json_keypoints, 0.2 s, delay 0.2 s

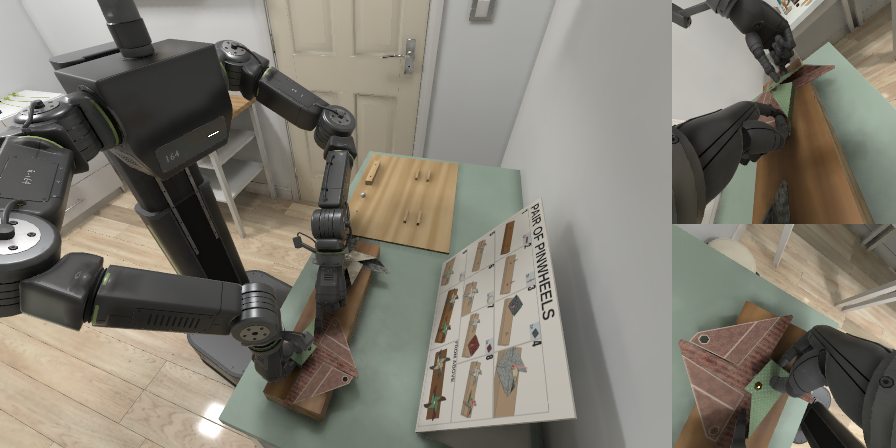R 531 -207 833, 4 62 -79, -6 -78 -62, 8, tips 12 25 104, 13 54 105, 5 37 63, -8 34 55, -18 33 50. L 517 -74 811, 3 -4 -100, -48 87 -5, 0, tips 28 -65 80, 24 -92 102, 5 -34 54, -8 -32 49, -18 -31 46. Base. Camera 782 -376 1438, -43 60 -67, 84 54 -6
{"right": {"points": [526.1, -280.7, 926.9, 531.5, -195.7, 841.2, 529.8, -217.6, 823.9], "thumb": [12.5, 24.7, 104.4], "index": [12.9, 53.9, 105.1], "middle": [5.3, 36.7, 62.8], "ring": [-7.9, 34.0, 55.0], "little": [-17.9, 32.7, 49.7]}, "left": {"points": [513.7, -69.3, 930.4, 511.9, -65.2, 810.1, 521.6, -82.7, 811.0], "thumb": [27.6, -65.4, 79.6], "index": [24.1, -92.2, 102.3], "middle": [4.6, -33.7, 53.8], "ring": [-8.2, -31.7, 49.5], "little": [-18.4, -31.4, 45.6]}, "base": [0.0, 0.0, 0.000]}

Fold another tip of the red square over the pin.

{"right": {"points": [527.1, -279.0, 925.5, 532.2, -199.4, 834.7, 530.5, -221.8, 819.1], "thumb": [12.4, 24.7, 104.4], "index": [12.8, 53.6, 105.1], "middle": [5.3, 35.9, 62.2], "ring": [-7.9, 34.0, 54.9], "little": [-17.8, 32.7, 49.6]}, "left": {"points": [513.9, -70.0, 927.3, 511.5, -64.2, 807.1, 521.1, -81.7, 807.7], "thumb": [28.2, -66.1, 79.4], "index": [24.0, -87.8, 103.8], "middle": [4.6, -33.7, 53.7], "ring": [-8.1, -31.2, 49.8], "little": [-17.8, -31.1, 45.6]}, "base": [0.0, 0.2, 0.000]}
